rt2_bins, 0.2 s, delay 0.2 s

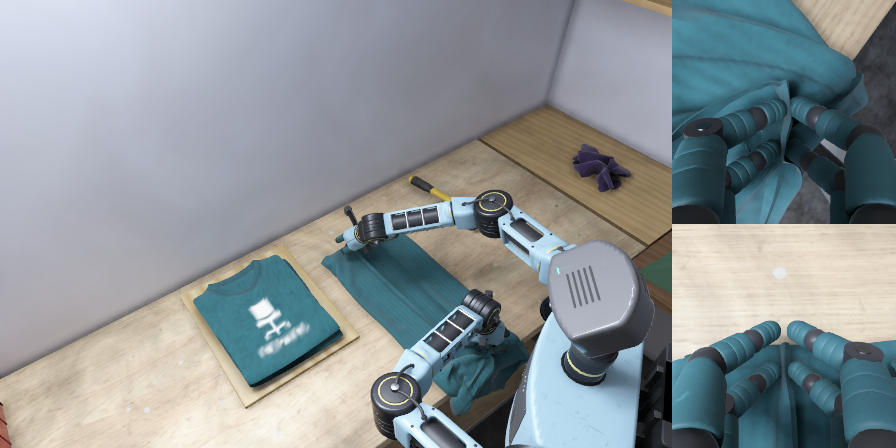R 681 -400 914, 53 -31 -79, -50 -87 1, 4, tips 19 -10 131, 19 10 131, -19 11 131, -19 -10 131. L 206 -229 915, -17 -29 -94, -97 -12 21, 0, tips 19 10 129, 19 -5 127, -19 -9 128, -19 7 128. Base. Camera 193 542 2049, 35 -62 -71, -89 -44 -5

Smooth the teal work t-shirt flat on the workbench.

0 128 127 128 128 128 128 227 128 127 128 128 129 128 128 129 128 128 127 128 127 128 128 128 128 128 255 128 134 131 128 121 131 128 120 132 128 135 132 128 128 128
